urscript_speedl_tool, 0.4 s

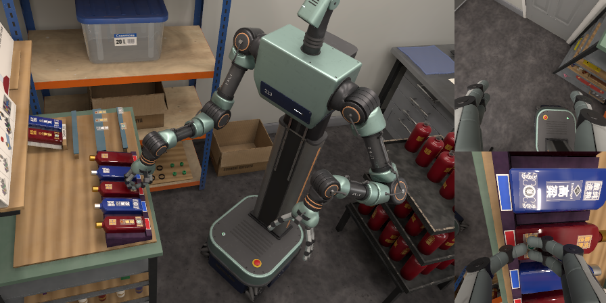R -201 1262 1014, -33 94 -10, -90 -35 -28, 0, tips 0 -13 136, 12 3 138, -12 4 138. L 350 1119 725, -30 90 -32, -73 0 68, 126, tips 0 75 145, 12 -74 147, -12 -74 147. Base. Camera 1331, 9 71 70, 99 -13 0

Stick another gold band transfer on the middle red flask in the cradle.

speedl(in_tool([0.000, -0.001, 0.000, 0.01, 0.00, 0.00]), a=5) # right
rq_move(239) # right
set_thumb([0.000, 0.000, 0.000]) # right
set_index([0.000, 0.014, 0.008]) # right
set_middle([0.000, 0.016, 0.008]) # right
speedl(in_tool([0.000, 0.000, 0.000, 0.00, 0.00, 0.00]), a=5) # left
rq_move(0) # left
set_thumb([0.000, 0.000, 0.000]) # left
set_index([0.000, 0.000, 0.000]) # left
set_middle([0.000, 0.000, 0.000]) # left
set_base([0.000, 0.000, 0.000])
